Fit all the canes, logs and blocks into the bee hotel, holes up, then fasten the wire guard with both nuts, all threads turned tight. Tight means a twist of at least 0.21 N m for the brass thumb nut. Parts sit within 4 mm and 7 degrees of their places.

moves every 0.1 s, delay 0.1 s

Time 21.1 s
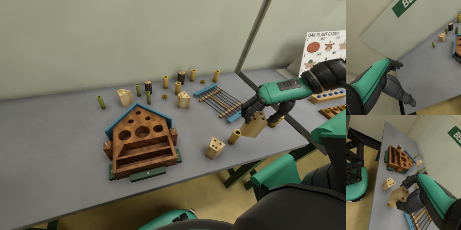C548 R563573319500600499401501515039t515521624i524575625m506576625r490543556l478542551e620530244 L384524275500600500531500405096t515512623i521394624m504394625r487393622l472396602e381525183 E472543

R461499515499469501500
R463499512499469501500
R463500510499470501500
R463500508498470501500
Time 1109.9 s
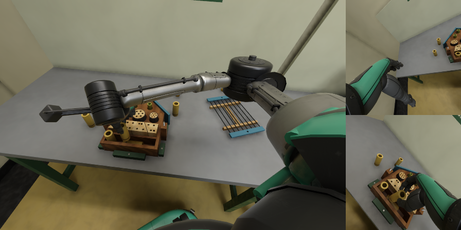C548 R461589321499600500476499597023t515529624i524567625m506567625r490543556l478542551e547545329 L384525275500600500531500405096t515512623i521394624m504394625r487393622l472396602e381525182 E472543

R500507500
R500508499
R500507499
R500504500
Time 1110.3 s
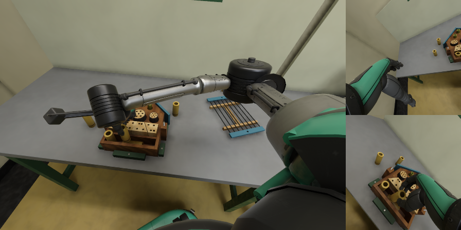C548 R461592321499600500476500597023t515529624i524567625m506567625r490543556l478542551e547547329 L384525275500600500531500405096t515512623i521394624m504394625r487393622l472396602e381525182 E472543

hold
hold
hold
R501504500500500501500
R501510500
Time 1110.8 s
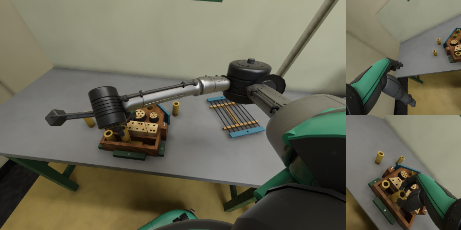C548 R461593321499600499476500597023t515529624i524567625m506567625r490543556l478542551e547547328 L384525275500600500531500405096t515512623i521394624m504394625r487393622l472396602e381525182 E472543

R501516500e502503499
R500517500
R500512500
hold
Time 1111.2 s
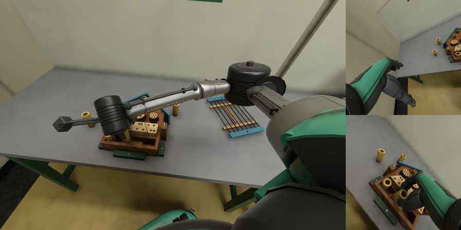C547 R461599321498600500476500597023t516529624i524566625m506567624r490543556l478542551e548549328 L384525275500600500531500405096t515512623i521394624m504394625r487393622l472396602e381525182 E472543

Rt500511497i499496499
hold
hold
R501496499i499495499m499495499
